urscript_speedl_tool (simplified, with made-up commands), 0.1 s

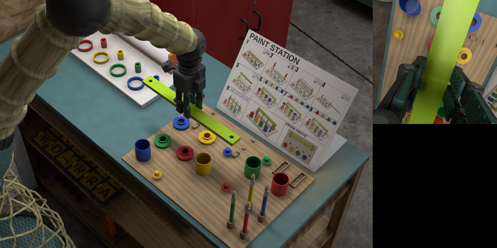R 8 1163 1148, 0 100 -1, 70 0 71, 35. Base. Camera 1407, 0 73 68, 100 0 0

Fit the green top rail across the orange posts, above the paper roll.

speedl(in_tool([0.211, 0.110, 0.023, 0.00, 0.00, 0.00]), a=5)
rq_move(254)
set_base([0.000, 0.000, 0.00])
